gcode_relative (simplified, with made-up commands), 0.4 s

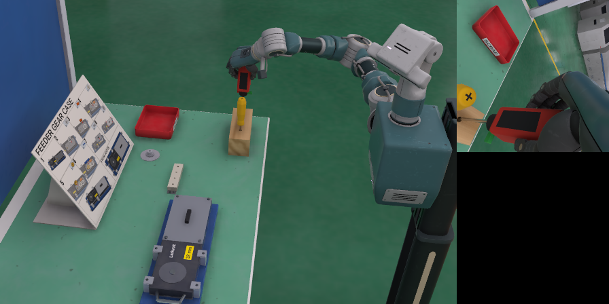R 491 -448 241, -6 -49 -87, 99 -12 0, 36, tips 16 18 124, 20 69 125, 4 71 125, -13 72 121, -28 67 109. Base. Camera 387 1287 1236, 7 -79 -60, -99 -11 3

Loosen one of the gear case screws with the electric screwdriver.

G91 G1 X4.5 Y25.4 Z82.0 A0.1 B0.0 C1.3 S21.6
M100 (thumb) -1.1 0.0 0.0
